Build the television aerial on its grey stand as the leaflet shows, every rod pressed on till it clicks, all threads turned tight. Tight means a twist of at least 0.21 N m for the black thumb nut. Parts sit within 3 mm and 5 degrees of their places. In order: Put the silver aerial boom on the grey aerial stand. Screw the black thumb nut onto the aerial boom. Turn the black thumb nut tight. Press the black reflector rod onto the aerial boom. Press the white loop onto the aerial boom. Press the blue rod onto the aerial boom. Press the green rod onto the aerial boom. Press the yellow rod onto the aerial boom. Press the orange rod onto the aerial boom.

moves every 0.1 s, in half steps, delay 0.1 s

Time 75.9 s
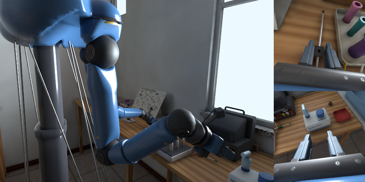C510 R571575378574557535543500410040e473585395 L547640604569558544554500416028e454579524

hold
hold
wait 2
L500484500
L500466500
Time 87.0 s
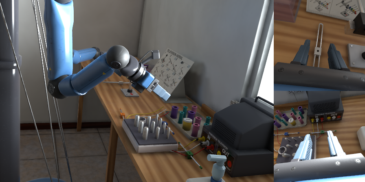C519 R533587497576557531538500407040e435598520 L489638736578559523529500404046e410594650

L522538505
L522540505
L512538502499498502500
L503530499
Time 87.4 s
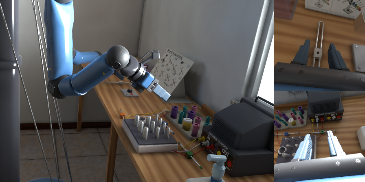C519 R533587497576557531538500407040e435598520 L493646737578559523529500404046e413592654

L499522497500500500500
L498514499
L499506502
L500502500
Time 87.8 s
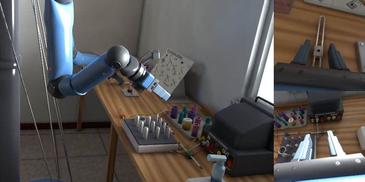C519 R533587497576557531538500407040e435598520 L494651737577559523529500404046e414592655

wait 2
L500500500500500500460
L500500500500500500460
L500498500500500500460
hold
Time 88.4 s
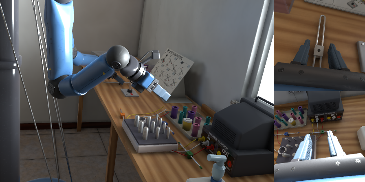C519 R533587497576557531538500407040e435598520 L494651737577559524529500404046e414592655

L500500500500500500461
hold
hold
hold
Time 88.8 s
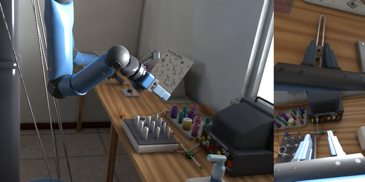C519 R533587497576557531538500407040e435598520 L494651737577559524529500404021e414592655

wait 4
L500486500
L499468502
L498448508501500498500
L496434513500500494500
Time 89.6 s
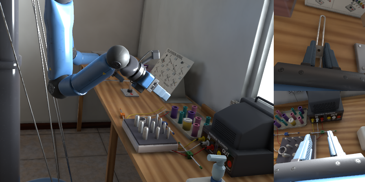C519 R533587497576557531538500407040e435598520 L494647737577559524529500404021e413592654

L487420527501500492500
L476412541502500492500
L471412543502502494500
L468414542
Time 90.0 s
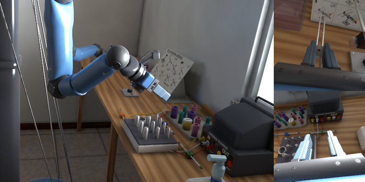C519 R533587497576557531538500407040e435598520 L490629744580555524529500404021e412592655

L465410537500500500500
L464412528499498504500
L466420521498498506500
L469434517498500506500
